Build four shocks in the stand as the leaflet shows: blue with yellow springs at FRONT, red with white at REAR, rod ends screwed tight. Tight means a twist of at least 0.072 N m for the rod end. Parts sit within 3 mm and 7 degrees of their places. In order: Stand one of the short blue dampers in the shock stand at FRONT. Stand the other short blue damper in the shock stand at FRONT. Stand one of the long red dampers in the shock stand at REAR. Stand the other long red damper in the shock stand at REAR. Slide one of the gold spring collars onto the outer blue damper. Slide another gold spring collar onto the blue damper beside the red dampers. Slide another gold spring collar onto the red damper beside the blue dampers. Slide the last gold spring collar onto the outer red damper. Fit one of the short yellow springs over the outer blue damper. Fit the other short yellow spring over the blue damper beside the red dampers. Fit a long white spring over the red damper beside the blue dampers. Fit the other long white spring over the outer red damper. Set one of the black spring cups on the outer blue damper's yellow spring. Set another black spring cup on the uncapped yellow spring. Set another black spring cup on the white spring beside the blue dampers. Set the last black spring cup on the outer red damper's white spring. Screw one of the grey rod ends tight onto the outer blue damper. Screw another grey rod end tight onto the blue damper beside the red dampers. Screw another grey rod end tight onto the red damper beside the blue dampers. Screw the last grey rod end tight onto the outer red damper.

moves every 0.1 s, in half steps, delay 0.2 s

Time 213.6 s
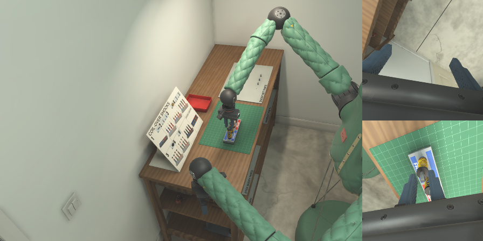C542 R530823579500600500409500541022e610701653 L488796443500600500497500400110e573769353

R503496500500390500500e487544521
R502498501500392500500
R502498501500392500500
R503498500500390500500e487540515
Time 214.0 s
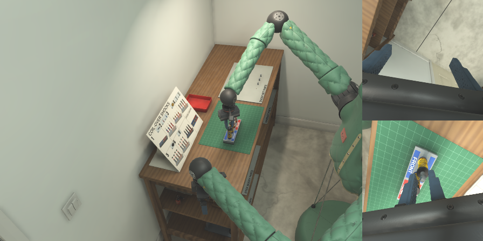C542 R530823579500600500407500464022e610709658 L488796443500600500497500400110e573769353

R501496498500392500500
R503498500500394500500
R501496498499390502500e487534510
R501498498500392500500
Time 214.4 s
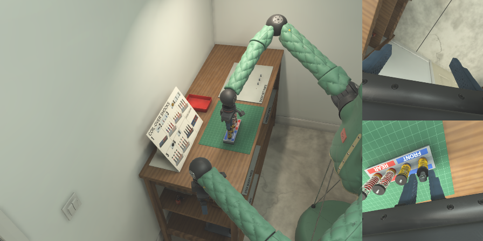C542 R530823579500600500464500407022e610716663 L488796443500600500497500400110e573769353

R503498500500392500500
R503498500500392500500e486528504
R503496500500392500500
R503496500500390500500e486528504
